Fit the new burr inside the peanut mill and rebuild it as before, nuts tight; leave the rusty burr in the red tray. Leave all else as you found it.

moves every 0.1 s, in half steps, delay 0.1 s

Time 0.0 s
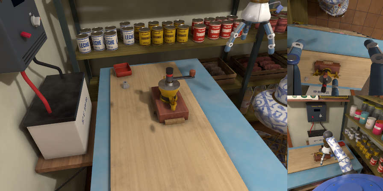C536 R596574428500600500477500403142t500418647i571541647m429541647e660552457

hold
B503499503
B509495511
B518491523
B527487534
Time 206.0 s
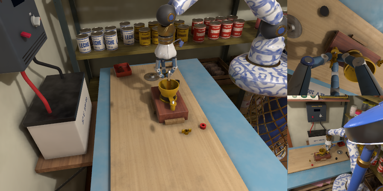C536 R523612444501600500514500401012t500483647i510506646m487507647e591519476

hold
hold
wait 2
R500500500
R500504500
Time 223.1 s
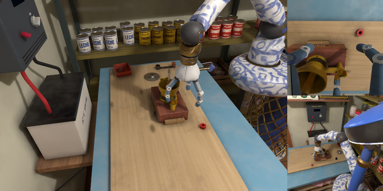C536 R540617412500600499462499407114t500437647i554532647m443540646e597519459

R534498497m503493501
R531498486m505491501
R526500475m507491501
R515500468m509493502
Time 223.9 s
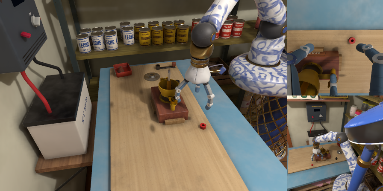C536 R548617406500600500461500408107t500437647i554532647m447525647e599517455

R466502492m499505500
R466500503m497507500
R468502515m495509500
R476500527m493508499
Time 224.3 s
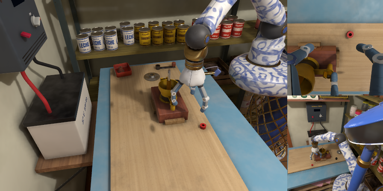C536 R541617404500600499462499408105t500437647i554532647m453528647e595522454

R484500533m492506499
R498500534m492503499
R511500533m493501499
R521500527
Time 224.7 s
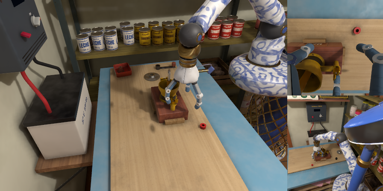C536 R539618410500600499462499407112t500437647i554532647m446538646e596520458

R530500519m498497500
R532498506m501495501
R534498497m503493501
R528500483m505491501
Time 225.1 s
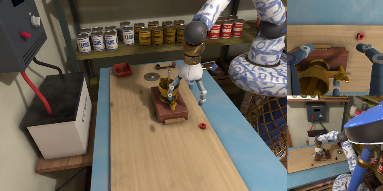C536 R545618413500600499462499408116t500437647i554532647m439538645e599516459

R523500475m507491502
R513500467m509493502
R502498466m509496502
R489500467m508498501
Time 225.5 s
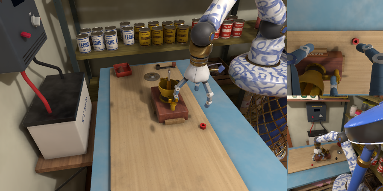C536 R548618408500600499461500408111t500437647i554532647m442527646e600517456

R479502473
R471502483
R468502491m499505500
R472500501m497507500
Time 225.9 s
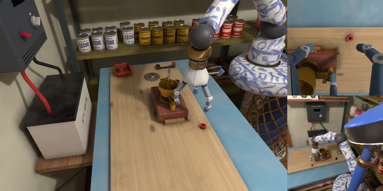C536 R545618404500600499461500408105t500437647i554532647m450522647e598520454

R483500507m495509499
R491500508m493509499
Rm492507498
Rm492505499
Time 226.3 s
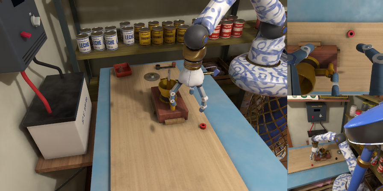C536 R542618404500600499462499407107t500437647i554532647m451532647e596521454

Rm492503499
hold
Rm494500499
R497500505m495499499
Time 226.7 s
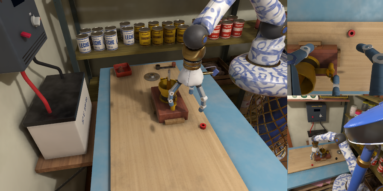C536 R541618404500600499462499407112t500437647i554532647m445536646e596521454

R492500509m496497499
R491500511
R492500509m498496500
R494498511m498496500
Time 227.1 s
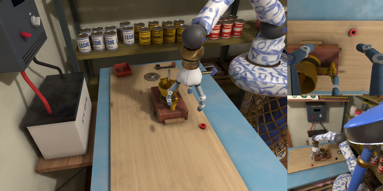C536 R540618405500600499462499407112t500437647i554532647m444535646e595522455

R495498512m498496500
R496500514m497495500
R498500515m496494500
R500500518m496493500
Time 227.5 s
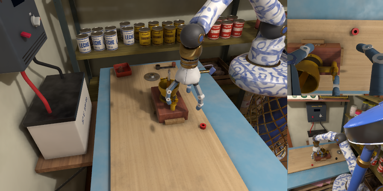C536 R539618407500600499463499407111t500437647i554532647m446536646e595521456

R503500519m496492500
R503500519m497491501
R498498501500502500500
R496498498m498487501
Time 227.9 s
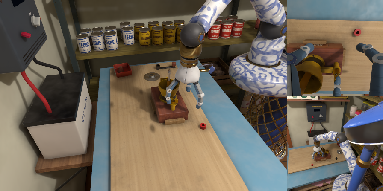C536 R540618409500600499464499407113t500437647i554532647m446540646e595520457

Rm498487501
Rm497487500
Rm496487500
Rm496486500
R500500506502506499500m496485500
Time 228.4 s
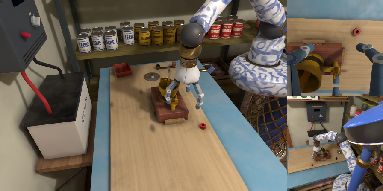C536 R539618408500600499464499407111t500437647i554532647m446535647e595521457

R498494504m496485499
R498486501m496484499
R500464503
R500440506m496485499
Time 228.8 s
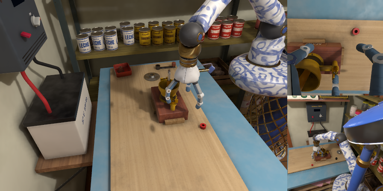C536 R539615407501600499464500407111t500437647i554532647m445532647e595521456

R501416513
R501404513m501502500
R500404524m503510501
R500408540m503511501
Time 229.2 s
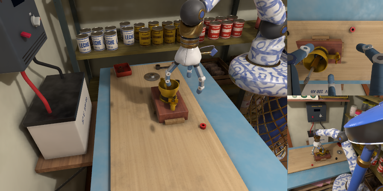C536 R539596411500600499462499407109t500437647i554532647m443524646e601515460

R500420558m502508501
R501442571m501504500
R500470579
R500496582
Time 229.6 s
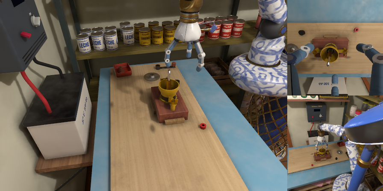C536 R539583425500600499462499407110t500437647i554532647m445531647e607508468

R500528579
R501554571
R499574554
R499582538
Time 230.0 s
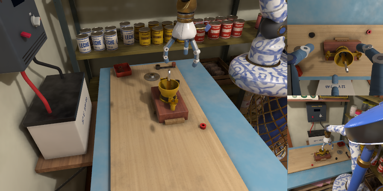C536 R539593440500600499462499408110t500437647i554532647m446531647e608506474

R501576523
R502560511
R501542504
R500524500
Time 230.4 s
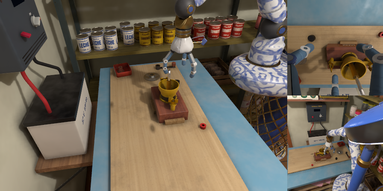C536 R539606443501600499462500408110t500437647i554532647m446531647e605508474

hold
R500502500
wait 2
R502506499
R503516497
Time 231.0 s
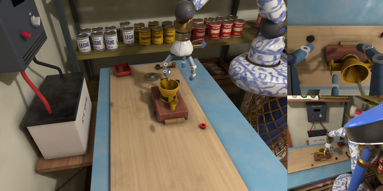C536 R539608443500600499462500408110t500437647i554532647m445531647e604509474

R500528497
R500536500
R500534500
R500522500
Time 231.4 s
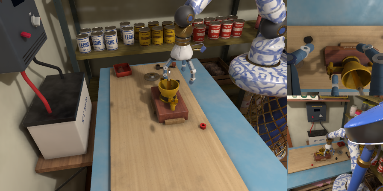C536 R539614442500600499462500408110t500437647i554532647m445531647e602510473

R492510499
R482504500
R477502504
R478500511
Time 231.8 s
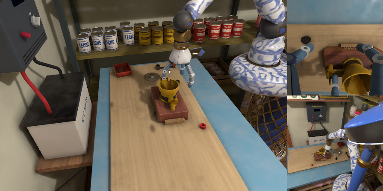C536 R537617442501600500462500408110t500437647i554532647m446531647e599513473

R482500521
R485500529
R496500532
R508500533m497497500
